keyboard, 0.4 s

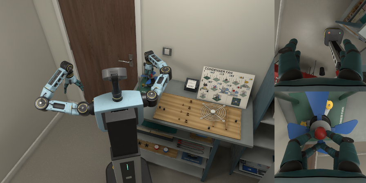R 66 1308 1618, 0 100 -1, -39 -1 -92, 22, tips 19 -18 130, 19 19 131, -19 6 126, -19 -5 126. L -535 1143 1258, 0 100 0, 98 0 18, 112, tips 19 66 131, 19 -66 131, -19 -66 131, -19 66 131. Base. Camera 1457, -2 69 73, 100 4 0

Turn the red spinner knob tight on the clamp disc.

R> d14 r1 w8 e50 l1 x15
